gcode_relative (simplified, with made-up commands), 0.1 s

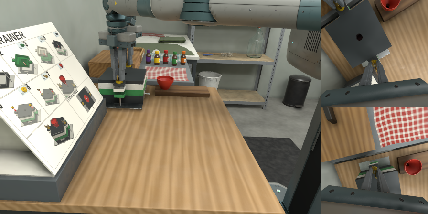R 739 -305 130, 0 0 -100, -93 38 0, 16. L 742 -76 128, 0 -1 -100, -93 38 0, 17. Base. Camera 583 792 406, 0 -91 -42, -100 -1 3

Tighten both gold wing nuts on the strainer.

T1 G91 G1 X0.3 Y0.5 Z-0.4 A0.0 B0.0 C11.9 S48.7
T2 G91 G1 X0.1 Y0.2 Z-0.5 A-0.1 B0.2 C11.7 S51.1
